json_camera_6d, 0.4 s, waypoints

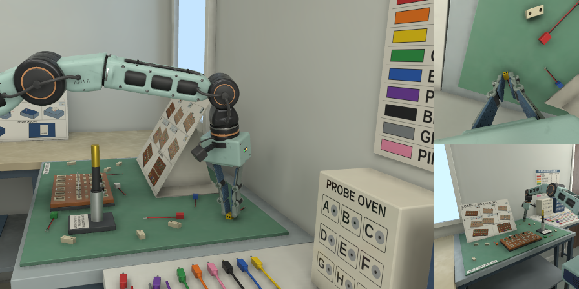R 32 146 979, 8 92 38, -87 -12 47, 14. Base. Camera 374, 3 -98 -20
{"arm": {"position": [0.032, 0.146, 0.979], "rotation": [-0.478, 0.366, -0.799, -0.875, -0.116, 0.470], "gripper": 0.014}, "base": [0.000, 0.000, 0.000]}

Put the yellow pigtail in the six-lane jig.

{"arm": {"position": [0.032, 0.144, 0.979], "rotation": [-0.478, 0.365, -0.799, -0.875, -0.117, 0.470], "gripper": 0.006}, "base": [0.000, 0.000, 0.000]}
